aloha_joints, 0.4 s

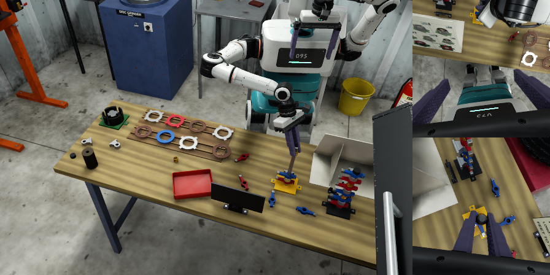R joints 103 32 -101 104 -92 62 30, 519 -43 222, 31 29 -91, 68 -73 0, 20. L joints 155 5 -105 73 -26 104 -113, 305 -13 533, 0 0 -100, 0 -100 0, 128. Torso joints 398. Base. Camera 1437 -371 1186, -71 -3 -70, -4 100 0
[2.705, 0.085, -1.824, 1.266, -0.457, 1.813, -1.967, 1.00, 1.806, 0.566, -1.756, 1.806, -1.610, 1.083, 0.529, 0.16, 0.398, 0.000, 0.000, 0.000]

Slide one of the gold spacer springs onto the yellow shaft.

[2.706, 0.085, -1.824, 1.266, -0.456, 1.813, -1.967, 1.00, 1.666, 0.550, -1.850, 1.800, -1.791, 0.951, 0.593, 0.00, 0.398, 0.000, 0.000, 0.000]
